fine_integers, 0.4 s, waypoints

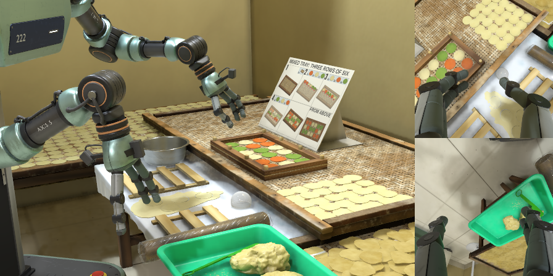R 452 -259 229, 20 0 -98, 0 100 0, 126, tips 0 -75 146, 12 74 147, -12 74 147. L 479 415 241, 50 1 -86, -16 -98 -11, 55, tips 0 37 145, 12 -35 146, -12 -36 147. Base. Camera 885 -1208 653, -28 92 -27, 96 28 -5
45210,-25928,22877,-20,29380,2,12610,0,-7490,14558,1152,7365,14673,-1151,7366,14673,47891,41503,24068,-29570,2903,-7990,5489,0,3660,14497,1152,-3514,14631,-1151,-3564,14719,0,0,0

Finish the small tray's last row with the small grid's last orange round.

45221,-25947,22863,-18,29383,6,12610,0,-7487,14560,1152,7360,14675,-1151,7360,14675,45671,39580,25673,-29642,2916,-7965,5460,0,3635,14503,1151,-3484,14640,-1151,-3529,14715,3,2,1
